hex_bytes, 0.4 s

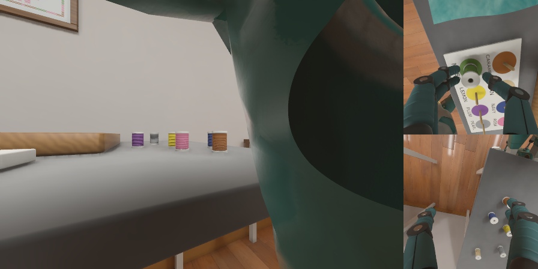R 179 -130 341, 0 100 0, -74 0 -68, 126, tips 0 -75 146, 12 74 147, -12 74 147. L -401 -18 -32, 0 100 0, -21 0 98, 41, tips 0 30 145, 12 -27 146, -12 -28 147. Base. Head -43 0. Camera 37, 0 0 100, 100 0 0

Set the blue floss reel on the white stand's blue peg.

8008008008008008000008008008008008008008008008008008007B4800800800A73800800800800800800800800800800800800800800
